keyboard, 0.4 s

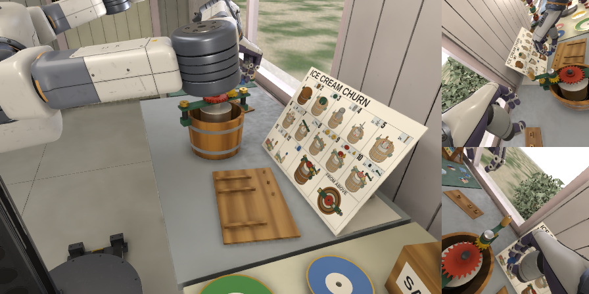R 64 300 861, 2 100 2, 73 -3 68, 9, tips 15 33 125, 23 57 125, 6 57 125, -10 43 57, -22 42 52. L 20 230 1123, 0 100 0, -85 0 53, 34, tips 15 -22 124, 24 -71 125, 6 -71 126, -10 -40 66, -22 -39 59. Base. Camera 1341, 0 53 85, 100 0 0

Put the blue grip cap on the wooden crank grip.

R> d29 r34 w84 e7 x9
